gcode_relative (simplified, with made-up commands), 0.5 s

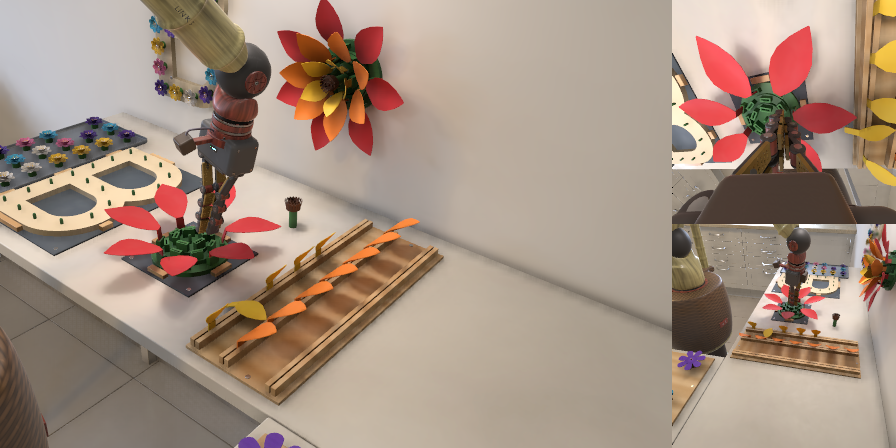R 547 84 77, -13 17 -98, 3 -98 -18, 0. Base. Camera 53 -737 647, 59 62 -51, 74 -66 6

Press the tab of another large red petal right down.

G91 G1 X17.5 Y4.0 Z4.4 A-0.3 B0.1 C20.0 S0.1
